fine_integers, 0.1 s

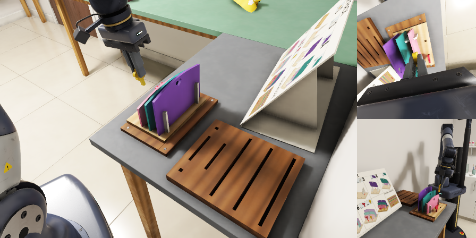R 395 258 167, 14 -11 -98, -32 94 -15, 7. Camera 201 -254 516, 36 62 -70, 83 -55 -6
39522,25834,16732,-5059,29699,-1992,749

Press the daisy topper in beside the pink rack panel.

39789,27829,12163,-5133,29401,-2240,40
